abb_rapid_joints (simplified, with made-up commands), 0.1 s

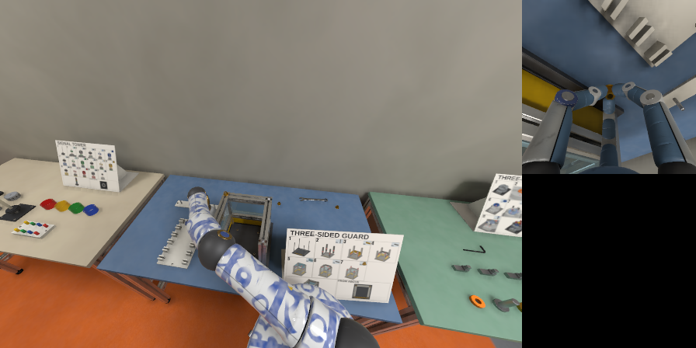R joints -70 81 -48 48 47 66 24, 462 482 55, 7 -6 -100, 98 20 6, 8, tips 0 -11 145, 11 7 146, -10 6 146. Torso joints 582. Base. Camera 23 165 852, 73 12 -67, 16 -99 0
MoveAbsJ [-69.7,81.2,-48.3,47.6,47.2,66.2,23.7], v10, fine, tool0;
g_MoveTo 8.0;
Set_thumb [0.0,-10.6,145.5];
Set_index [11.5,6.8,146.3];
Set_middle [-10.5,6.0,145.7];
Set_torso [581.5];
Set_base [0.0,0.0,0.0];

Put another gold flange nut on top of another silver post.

MoveAbsJ [-70.7,76.5,-49.4,49.8,45.9,69.3,20.7], v300, fine, tool0;
g_MoveTo 0.0;
Set_thumb [0.0,0.3,139.7];
Set_index [-4.1,-2.7,136.8];
Set_middle [4.4,-2.4,136.8];
Set_torso [582.6];
Set_base [0.0,-0.2,0.0];
